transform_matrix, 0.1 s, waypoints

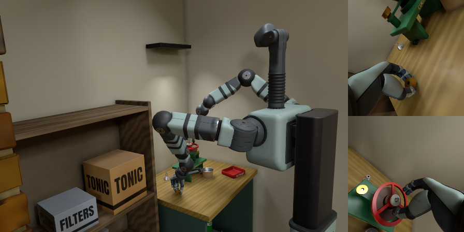R 584 -1 233, 0 -1 -100, 100 3 0, 46, tips 12 10 105, 20 69 105, 5 68 105, -9 34 55. L 468 194 21, -1 1 -100, -99 12 1, 20, tips 14 -23 104, 21 -55 105, 6 -55 105, -8 -36 47. Base. Camera -462 957 639, 76 -62 -18, -64 -77 -5
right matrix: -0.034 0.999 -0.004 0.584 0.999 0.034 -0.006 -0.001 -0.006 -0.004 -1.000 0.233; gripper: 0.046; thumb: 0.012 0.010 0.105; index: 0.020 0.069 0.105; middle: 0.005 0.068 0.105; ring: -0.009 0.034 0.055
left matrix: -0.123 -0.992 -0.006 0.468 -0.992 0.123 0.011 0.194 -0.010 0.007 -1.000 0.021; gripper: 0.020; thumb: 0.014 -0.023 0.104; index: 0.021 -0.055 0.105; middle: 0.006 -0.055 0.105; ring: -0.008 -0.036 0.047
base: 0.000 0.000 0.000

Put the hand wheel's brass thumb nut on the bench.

right matrix: -0.034 0.999 -0.003 0.584 0.999 0.034 -0.007 -0.001 -0.006 -0.004 -1.000 0.233; middle: 0.005 0.069 0.105; ring: -0.009 0.034 0.056
left matrix: -0.123 -0.992 -0.006 0.468 -0.992 0.123 0.010 0.194 -0.009 0.007 -1.000 0.014; gripper: 0.005; thumb: 0.015 -0.044 0.097; index: 0.019 -0.044 0.102; middle: 0.005 -0.045 0.101; ring: -0.008 -0.035 0.047
